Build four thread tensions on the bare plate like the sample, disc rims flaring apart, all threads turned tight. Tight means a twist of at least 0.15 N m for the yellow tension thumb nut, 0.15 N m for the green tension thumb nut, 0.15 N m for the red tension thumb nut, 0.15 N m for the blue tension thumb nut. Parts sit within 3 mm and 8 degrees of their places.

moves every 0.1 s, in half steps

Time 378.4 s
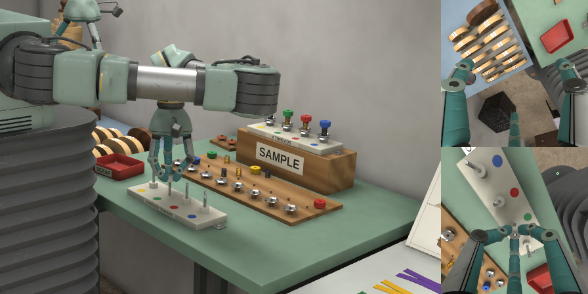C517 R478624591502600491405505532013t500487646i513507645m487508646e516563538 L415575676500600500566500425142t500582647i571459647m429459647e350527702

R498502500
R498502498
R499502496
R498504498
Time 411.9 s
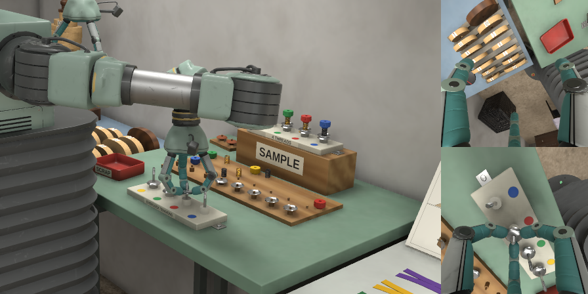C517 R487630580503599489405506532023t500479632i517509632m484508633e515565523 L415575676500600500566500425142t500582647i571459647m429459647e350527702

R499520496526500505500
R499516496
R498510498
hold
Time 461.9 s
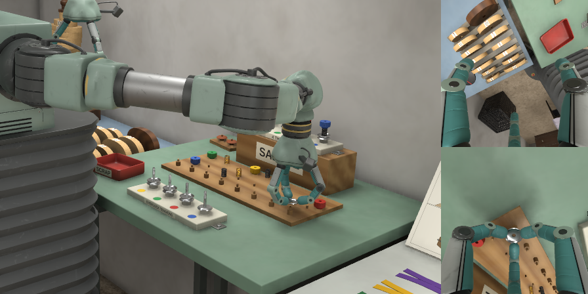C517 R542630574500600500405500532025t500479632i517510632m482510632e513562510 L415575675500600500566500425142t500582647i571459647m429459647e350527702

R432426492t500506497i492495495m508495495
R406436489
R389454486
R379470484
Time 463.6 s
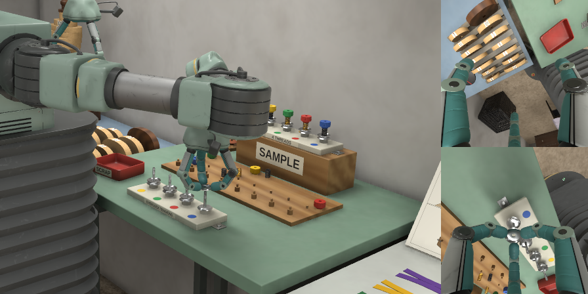C517 R497623568500600500405500533025t500479632i517509632m482509632e509561499 L415575675500600500566500425142t500582647i571459647m429459647e350527702

R500508498
R498512498
hold
hold
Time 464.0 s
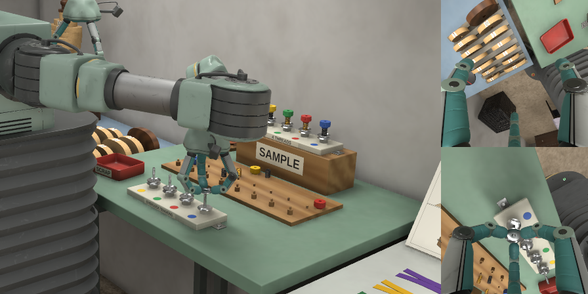C517 R497624568500600500405500533025t500479632i517509632m482509632e509562499 L415575675500600500566500425142t500582647i571459647m429459647e350527702

R498500500
hold
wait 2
R497508504487500495500e515494537 Le504502501
R497516506477500494500i494494496m508494495
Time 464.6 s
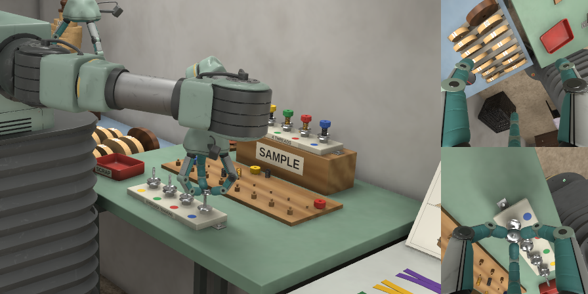C517 R497625568501600497406502533025t500479632i517509632m482509632e509562500 L415575675500600500566500425142t500582647i571459647m429459647e350527702

R497518508477498494500
R497512504
R498506498494500499500
R499502494
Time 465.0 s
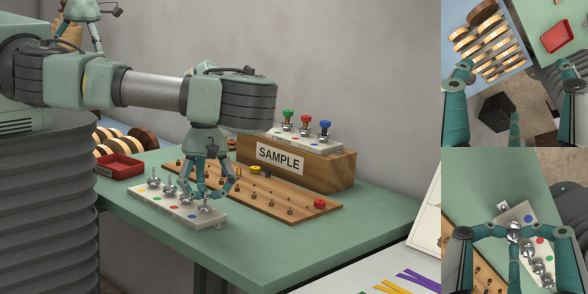C517 R497628568503599488405506532025t500478633i517508632m483509632e512562507 L415575676500600500566500425142t500582647i571459647m429459647e351527702

R499502494
R498502498
hold
hold
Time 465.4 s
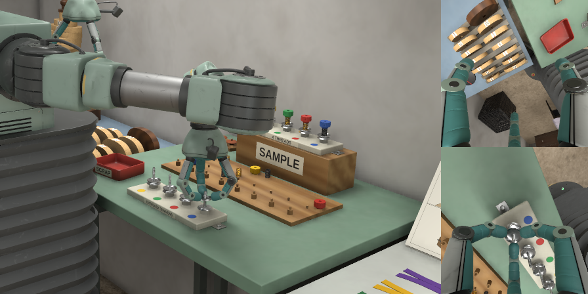C517 R497628568503599488405506532024t500478633i517508632m483509632e512562507 L415575676500600500566500425142t500582647i571459647m429459647e350527702

hold
hold
R498508498514500503500
R499516496524500504500m506494496
R499518494524500504500
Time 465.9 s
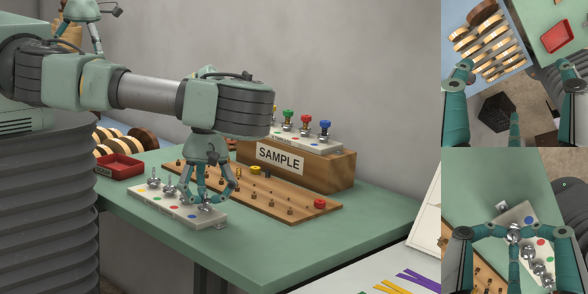C517 R497630568501600495405502532024t500478633i517508632m483509632e510563503 L415575676500600500566500425142t500582647i571459647m429459647e350527702

R499514496
R498510498
hold
hold
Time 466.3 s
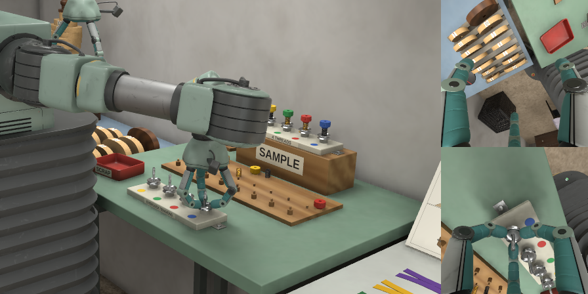C517 R497632568500600500405500532024t500478633i516509632m482508632e509565499 L415575675500600500566500425142t500582647i571459647m429459647e350527702

hold
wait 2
R498496500t500505497i496496497m506496496
R498494500t500502499i499499499m502499499
R498492500t500499500i501500500m499500500
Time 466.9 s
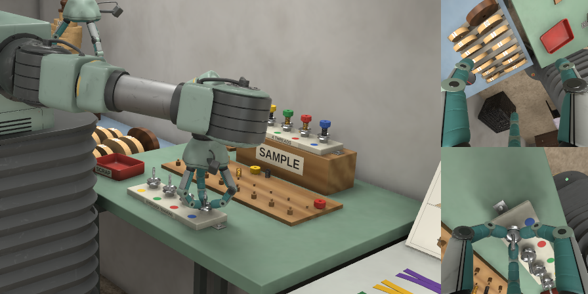C517 R497632568500600500405500532025t500478633i517509632m482508633e509565499 L415575675500600500566500425142t500582647i571459647m429459647e351527702

R498486498t500498500i502501500m498501500
R498468498t500496500i503502500m497502500
R498444500t500493500i507505500m494504500
R498422500t500492500i509506500m492506500
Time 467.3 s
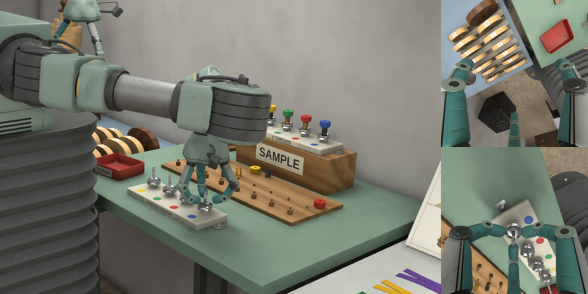C517 R497628568500600500405500532032t500474633i520511632m479510633e509563499 L415575675500600500566500425142t500582647i571459647m429459647e351527702

R498414500t500495500m494505500
R498434500
R498462500
R498484500
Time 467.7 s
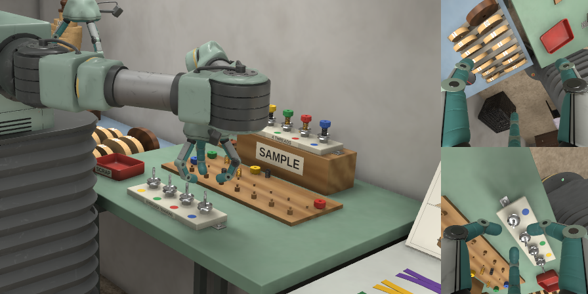C517 R497617568500600500405500532046t500469633i527515632m473515633e509559499 L415575675500600500566500425142t500582647i571459647m429459647e350527702

hold
hold
hold
Rt500498502i502501502m498502502
Rt500489509i511507510m489507510
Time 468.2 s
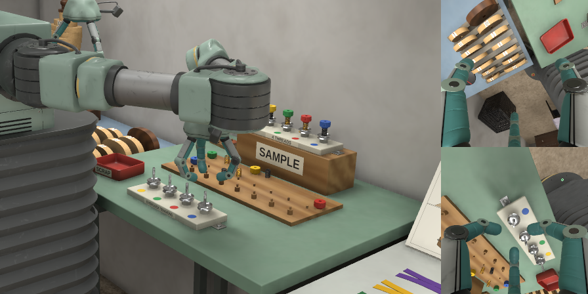C517 R497616568500600500405500532049t500467634i528516634m472516634e509559499 L415575675500600500566500425142t500582647i571459647m429459647e350527702

Rt500470515i527516515m473516515
Rt500459512i535521512m465520512
Rt500463504i531518504m469518504
Ri519511499m481511499
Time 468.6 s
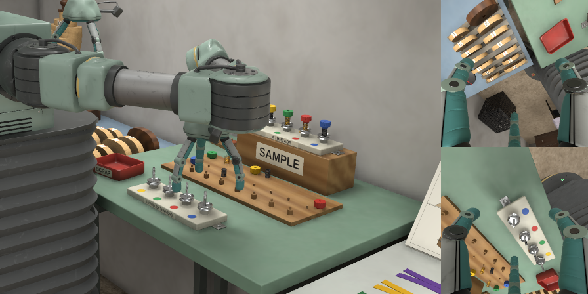C517 R497616568500600500405500532138t500423648i566538648m433538648e509559499 L415575675500600500566500425142t500582647i571459647m429459647e350527702

Rt500491498
hold
hold
R506498521t500511500i492496500m508496500
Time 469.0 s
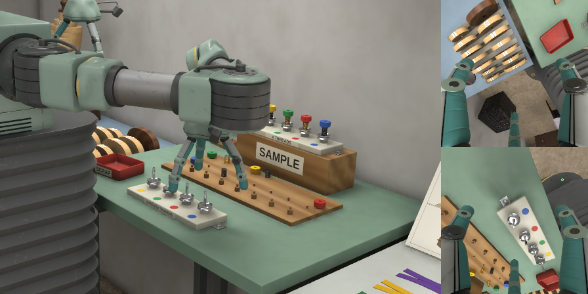C517 R497616568500600500405500532142t500418647i571541647m429541647e509559499 L415575675500600500566500425142t500582647i571459647m429459647e350527702

R512496545t500513500i489494500m511494500
R519496562t500511499i490494499
R521496571t500507499i491495499m508495499
R521498571t500505500i490494500m509495499
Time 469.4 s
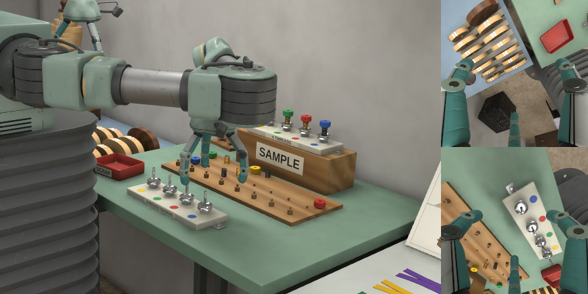C517 R500616578500600500405500532117t500433646i557533646m442533647e512559507 L415575676500600500566500425142t500582647i571459647m429459647e351527702

R521498571t500505500i489494500m509495499
R520498569t500505500i489494500m510494500e516492568
R522498569t500507500i489494500m511494500
R522498569t500508500i489494500m511494500
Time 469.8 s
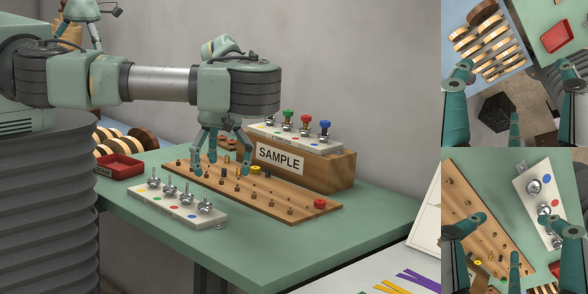C517 R504616589500600500405500532092t500441647i544525646m455526646e515558519 L415575675500600500566500425142t500582647i571459647m429459647e350527702

R521500571t500508500i490494500m510494500
R521500571t500508500i490494500m510494500
R521502571t500508500i490494500m510494500
R522502569t500509500i490494500m510494500
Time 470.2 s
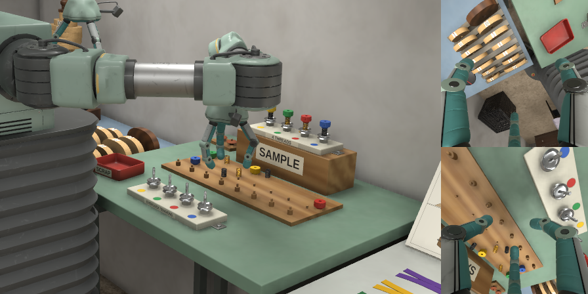C517 R508617601500600499405500532067t500451647i531518647m467519647e516558530 L415575676500600500566500425142t500582647i571459647m429459647e350527702

R522502569t500512500i490494500m510494500
R522504569t500512500i490494500m510494500
R522504569t500512500i490494500m510494500
R520506569t500512500i496497500m509495500
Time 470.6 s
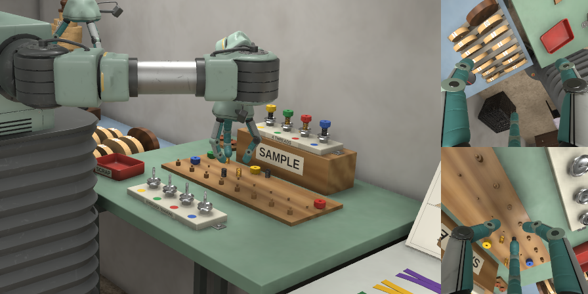C517 R512618613500600499405500532039t500466647i520512647m478513647e516558541 L415575676500600500566500425142t500582647i571459647m429459647e350527702

R520508569t500512500i496498500m504497500
R520512567t500512500i498499500m503498500
R521516565t500502499i494496498m505497498
R519526561t500503500i499499500m501499500
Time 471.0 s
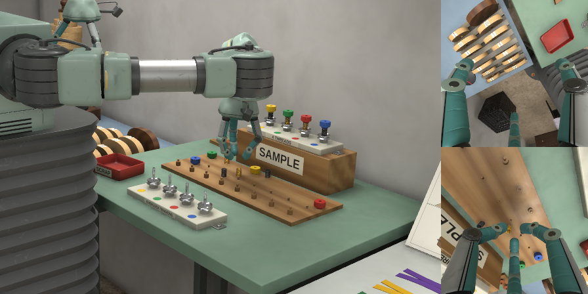C517 R515620624500600499405500532025t500477646i516509646m484509646e514559553 L414575676500600500566500425142t500582647i571459647m429459647e350527702

R517534552t500503499i497498499m503499499
R510536534t500508498i494497497m506497497
R505530517t500501500i500501500m501500500
Rt500499501i503502501m497502501
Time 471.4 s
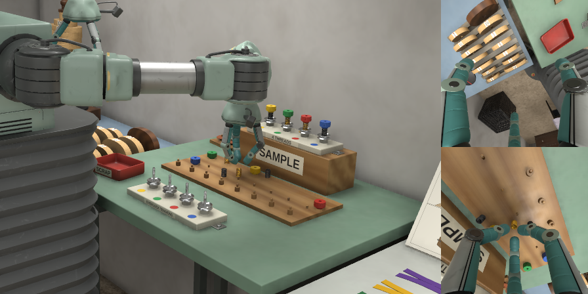C517 R517626630500600499405500532016t500482645i513507644m487508644e513562560 L414575676500600500566500425142t500582647i571459647m429459647e350527702

hold
hold
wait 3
R501498496
hold
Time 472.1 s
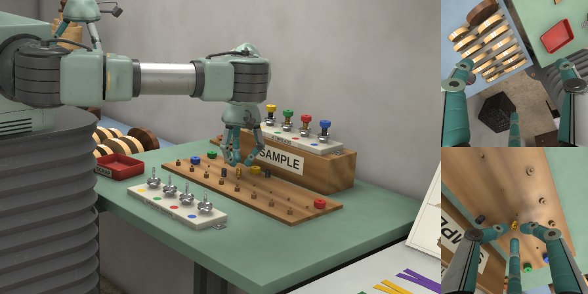C517 R517627630500600500405500532024t500480647i517510646m483510646e513563560 L414575676500600500566500425142t500582647i571459647m429459647e350527702

hold
hold
hold
R498510498
R498522498
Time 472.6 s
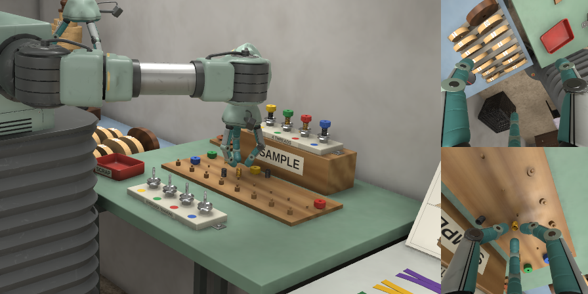C517 R517627630500600500405500532024t500480647i517510646m483510646e513563560 L414575676500600500566500425142t500582647i571459647m429459647e350527702

R499530496
R498526498
R498516498
hold
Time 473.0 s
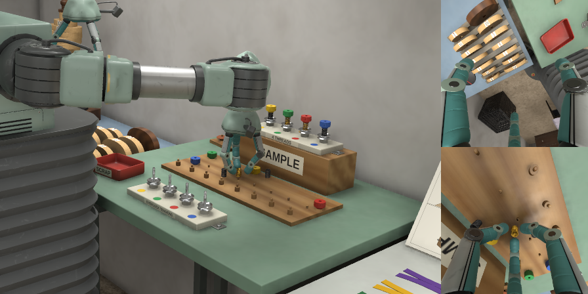C517 R517632630500600500405500532024t500480647i517510646m483510646e512566560 L414575676500600500566500425142t500582647i571459647m429459647e350527702

hold
hold
Rt500504500i498498501m502498501
Rt500505500i497498501m503498501
Rt500505500i496498500m504498500
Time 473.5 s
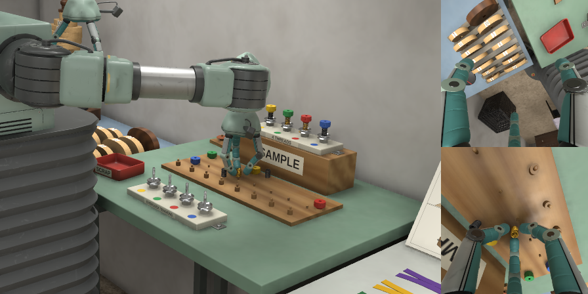C517 R517632630500600500405500532020t500483647i516509647m484509647e512566560 L414575676500600500566500425142t500582647i571459647m429459647e350527702

Rt500505500i495497500m505497500
Rt500505500i495497500m505497500
Rt500505500i495497500m505497500
Rt500501500i498499499m502499499
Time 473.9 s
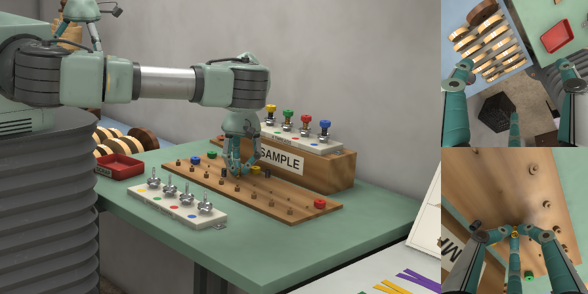C517 R517632630500600500405500532010t500488647i511506648m488507648e512566560 L414575676500600500566500425142t500582647i571459647m429459647e350527702

Rt500505497i492496495m508496495
Rt500510494i486492491m514492491
Rt500513492i483490489m517490489
Ri484491490
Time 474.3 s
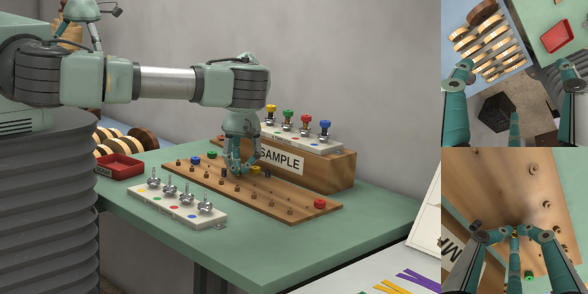C517 R517632630500600500405500532008t500489646i510505646m489506646e512566560 L414575676500600500566500425142t500582647i571459647m429459647e350527702

R498490498t500511494
R498482498
R500468498502500500500
R497456493
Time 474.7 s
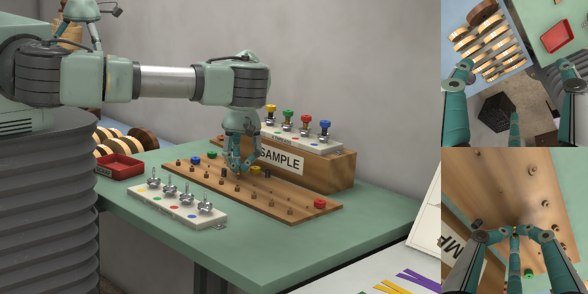C517 R517630630500600500405500532007t500489646i510505646m489506646e513565559 L414575676500600500566500425142t500582647i571459647m429459647e350527702

R486436477
R472422454
R457424427
R444438408
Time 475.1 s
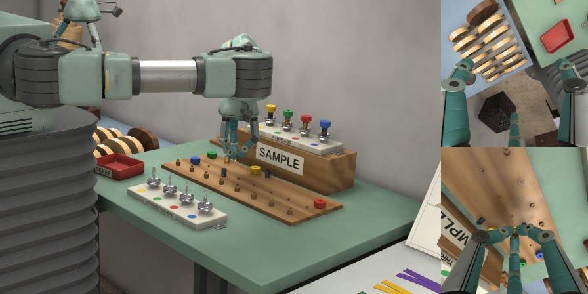C517 R515621626500600501405500532007t500489646i510505646m489506646e514559553 L414575676500600500566500425142t500582647i571459647m429459647e350527702

R438456395
R435470390
R434480386
R432488386i483492490
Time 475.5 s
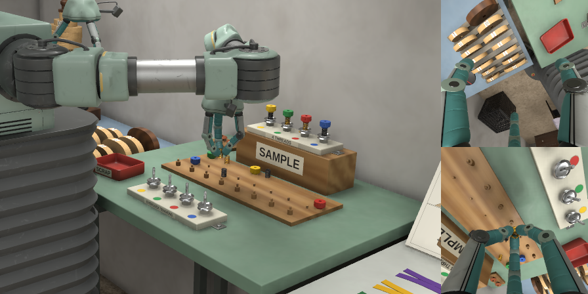C517 R504614607501600501405500532007t500489646i510505646m489506646e516556537 L414575675500600500566500425142t500582647i571459647m429459647e350527702

R432492386
R431500388
R433510390
R436520397
